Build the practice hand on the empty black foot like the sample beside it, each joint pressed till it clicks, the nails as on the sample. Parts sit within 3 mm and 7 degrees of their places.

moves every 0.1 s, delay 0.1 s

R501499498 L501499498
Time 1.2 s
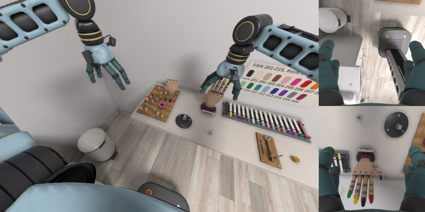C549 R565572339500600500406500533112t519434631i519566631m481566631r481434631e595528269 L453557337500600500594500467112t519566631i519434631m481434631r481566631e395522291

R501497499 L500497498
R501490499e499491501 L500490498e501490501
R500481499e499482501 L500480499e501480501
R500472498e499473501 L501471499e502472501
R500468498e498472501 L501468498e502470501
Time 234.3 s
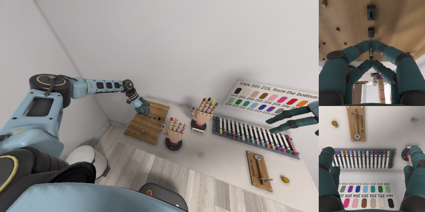C549 R608571290500600500406500533112t519434631i519566631m481566631r481434631e626538219 L479637361547587483534500594000t519505630i519492631m481494630r481505630e414553315

Lt500490495
Li500516492
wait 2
L500490498
L501478497
L505462494
L510450489
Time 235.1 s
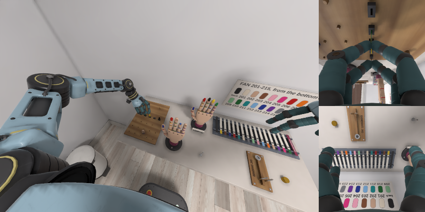C549 R608571290500600500406500533112t519434631i519566631m481566631r481434631e626538219 L480632360547587483534500594000t519505630i519492631m481494630r481505630e413550314

L517444482
L522443477e492472493
L527445473e495473494
L529447470e497477495
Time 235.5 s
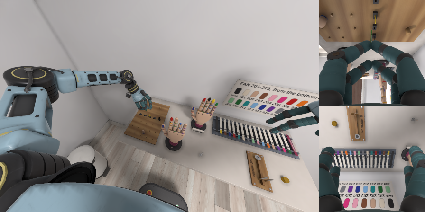C549 R608571290500600500406500533112t519434631i519566631m481566631r481434631e626538219 L485615355547587484534499594000t519505630i519492631m481494630r481505630e409541312

L532450467e501479497
L533452466
L535454464
L536457463
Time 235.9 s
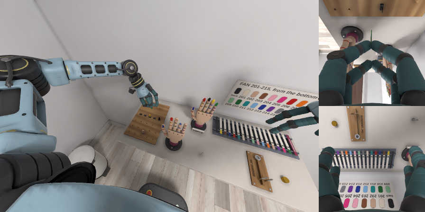C549 R608571290500600500406500533112t519434631i519566631m481566631r481434631e626538219 L496599345547587484534499594000t519505630i519492631m481494630r481505630e409534310

L537459462
L538461461
L539464460
L541467459
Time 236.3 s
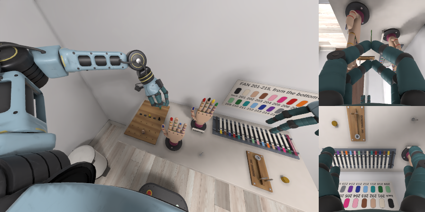C549 R608571290500600500406500533112t519434631i519566631m481566631r481434631e625538219 L510584331547587484534499594000t519505630i519492631m481494630r481505630e414527311

L542471457e529475504
L543477456e533474503
L542490457
L538504461
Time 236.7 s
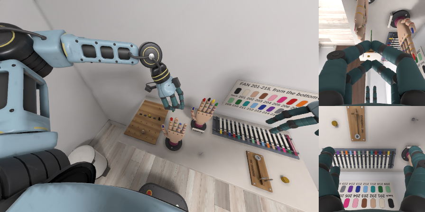C549 R608571290500600500406500533112t519434631i519566631m481566631r481434631e625538219 L523576319547587484534499594000t519505630i519492631m481494630r481505630e424519312

L527519472
L515525484
L505521493
hold
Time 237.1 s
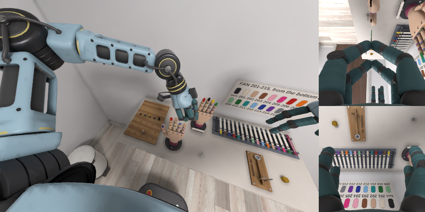C549 R608571290500600500406500533112t519434631i519566631m481566631r481434631e625538219 L532582310547587483534500594000t519505630i519492631m481494630r481505630e431518314

hold
L498501499501500500500
L499500499
hold
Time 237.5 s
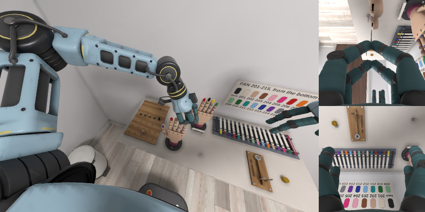C549 R608571290500600500406500533112t519434631i519566631m481566631r481434631e625538219 L532584310547587484534499594000t519505630i519492631m481494630r481505630e432518314

hold
L499501500499499500500
L499503501498498500500
L499506501498498500500
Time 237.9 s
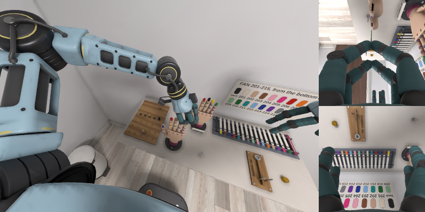C549 R608571290500600500406500533112t519434631i519566631m481566631r481434631e625538219 L532584310547587484533500594000t519505630i519492631m481494630r481505630e432518314

L499508501
L499508501
L499507500
L499506500
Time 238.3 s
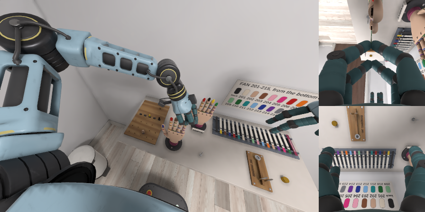C549 R608571290500600500406500533112t519434631i519566631m481566631r481434631e625538219 L532587310547587483532501595000t519505630i519492631m481494630r481505630e432519315

L499505500500500500500
L499504500
hold
hold
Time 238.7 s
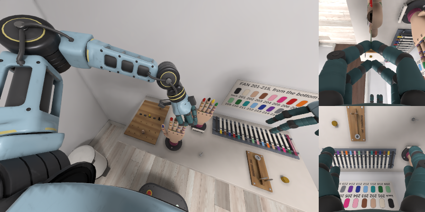C549 R608571290500600500406500533112t519434631i519566631m481566631r481434631e625538219 L532588311547587483532501595000t519505630i519492631m481494630r481505630e433520315

hold
hold
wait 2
L498500499t500491496i500517491
hold
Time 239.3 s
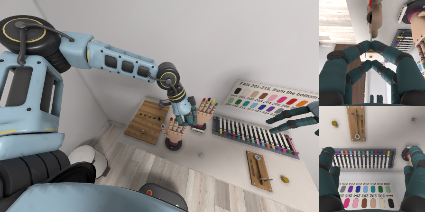C549 R608571290500600500406500533112t519434631i519566631m481566631r481434631e625538219 L532588311547587483532501595000t519505630i519492631m481494630r481505630e433520315

hold
hold
L499501499500501500500
L498502499500502500500t500493497i500513494m500510495r500490495
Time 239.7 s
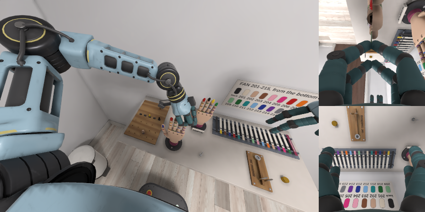C549 R608571290500600500406500533112t519434631i519566631m481566631r481434631e625538219 L532589311547587483533501595000t519505631i519492631m481494630r481505630e433520315

Lt500498499i500504498m500504498r500496498
L498501499t500501500i500499500m500499500r500501500
Lt500503500i500497500m500497500r500503500
Lt500505500i500495500m500495500r500505500
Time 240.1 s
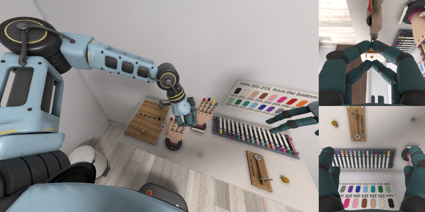C549 R608571290500600500406500533112t519434631i519566631m481566631r481434631e625538219 L532589310547587482534501594002t519508631i519490631m481492630r481508630e433520316

Lt500508500i500494500m500495500r500505500
Lt500506500i500497500m500495501r500505501
Lt500503500
L499498499
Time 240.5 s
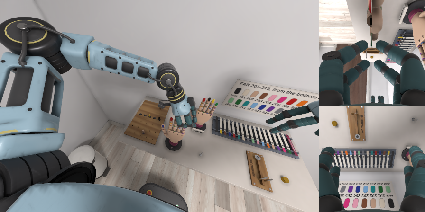C549 R608571290500600500406500533112t519434631i519566631m481566631r481434631e625538219 L532589310547587482534501594012t519514631i519486631m481487631r481513631e433520316

L499489499
L496479500r500501500
L482469504500499500500
L466468509500498501500t500506500i500494500m500494500r500507500
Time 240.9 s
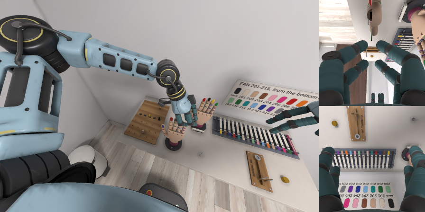C549 R608571290500600500406500533112t519434631i519566631m481566631r481434631e625538219 L531584311547587482533501594012t519514631i519486631m481487631r481514631e430519314

L450482515501498501500r500506500
L440501518501498502500
L437521520501498502500e449521483
L438533519501497503500
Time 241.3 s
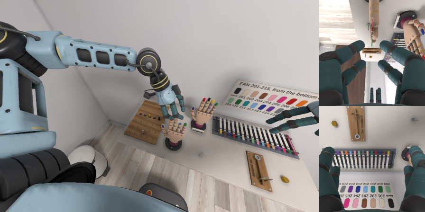C549 R608571290500600500406500533112t519434631i519566631m481566631r481434631e626538219 L511583318546588485531501595023t519520631i519480631m481481631r481519631e414523309

L441540518501497503500m500499500
L444545516501497503500
L447549515501497503500e465538481
L449553515501497503500e471541482
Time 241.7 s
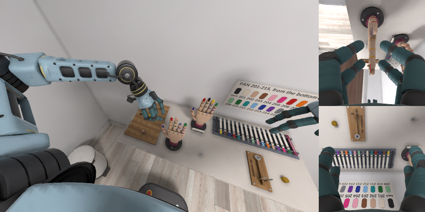C549 R608571290500600500406500533112t519434631i519566631m481566631r481434631e626538219 L493598323544589487527500596024t519520631i519480631m481480631r481519631e400533303

L453557514501496503500e475537482
L457560513501496503500e482532485
L465562511501497503500
L473562508501498503500
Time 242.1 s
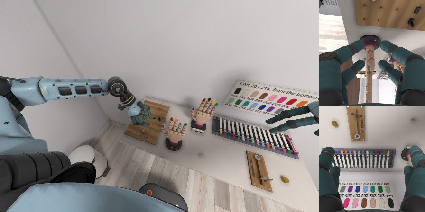C549 R608571290500600500406500533112t519434631i519566631m481566631r481434631e626538219 L481615328543590489524501597024t519520631i519480631m481480631r481519631e393545297

Re500500501 L484556505501498502500e503517504
L492547502
L498530499
hold
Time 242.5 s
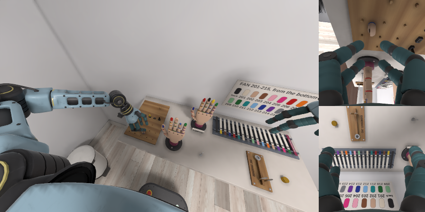C549 R608571290500600500406500533112t519434631i519566631m481566631r481434631e626538219 L477632329542590490522501597024t519520631i519480631m481480631r481519631e394550299

L500504499
hold
hold
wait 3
L500499499
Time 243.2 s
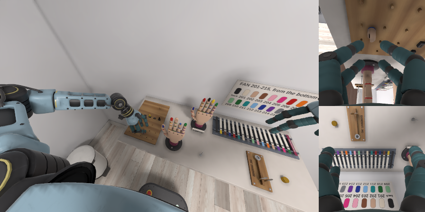C549 R608571290500600500406500533112t519434631i519566631m481566631r481434631e626538219 L477633329542590490522500598024t519520631i519480631m481480631r481519631e394550299

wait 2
L502506498501499501500
L504513498
L506519497
L506519498500499500500
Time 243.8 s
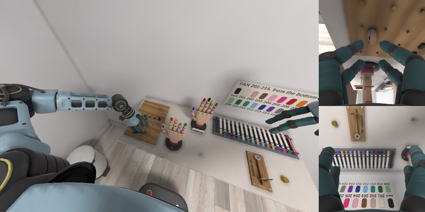C549 R608571290500600500406500533112t519434631i519566631m481566631r481434631e626538219 L478636329541591491521500598024t519520631i519480631m481480631r481519631e396551301

L504517498
L503513499
L502508498
hold
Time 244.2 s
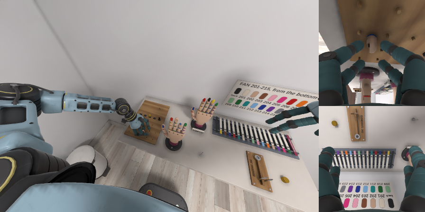C549 R608571290500600500406500533112t519434631i519566631m481566631r481434631e626538219 L479641328541591491521500598024t519520631i519480631m481480631r481519631e398552303

hold
Lt500495500i500505500m500505500r500495500
hold
Li500505500m500505500r500495500
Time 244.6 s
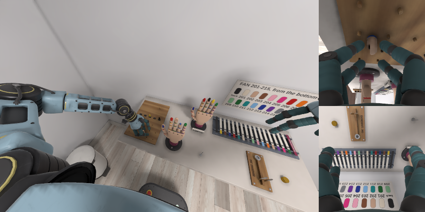C549 R608571290500600500406500533112t519434631i519566631m481566631r481434631e626538219 L480642328541591491521500598016t519516631i519484631m481484631r481516631e398552303

Lt500495500i500505500m500505500r500495500
Li500505500m500505500r500495500
Lt500501500i500501500m500505500r500495500
Lt500501500m500505500r500495500
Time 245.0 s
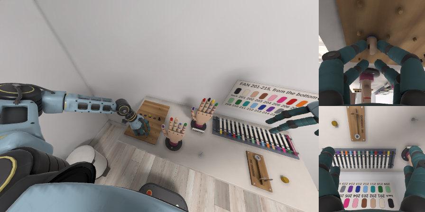C549 R608571290500600500406500533112t519434631i519566631m481566631r481434631e626538219 L479642328541591491521500598013t519514631i519485632m481489631r481511631e398552303

Li500500499m500505500r500495500
Lm500505500r500495500
Lt500494498i500510497m500508497r500492497
Lt500483492i500527487m500523486r500477486
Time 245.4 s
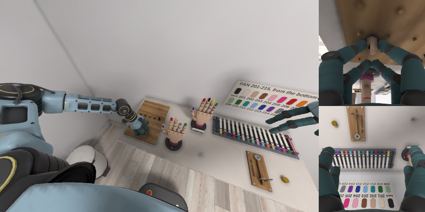C549 R608571290500600500406500533112t519434631i519566631m481566631r481434631e626538219 L479642328541591491521500598011t519514631i519487631m481494631r481506631e398552303

Lt500473485i500539474m500535472r500465472
Lt500471482i500541469m500538467r500462467
Lm500537468
Lt500473484
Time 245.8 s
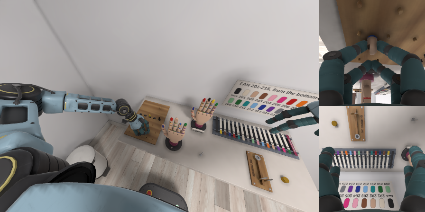C549 R608571290500600500406500533112t519434631i519566631m481566631r481434631e626538219 L480642328541591491521500598008t519512629i519488631m481495630r481504630e398552303

Li500541468
Lt499475487i500539472m500534472r500465472
Lt499481491i500533480m500528480r500472480
Lt499486495i500525487m500521488r500479487
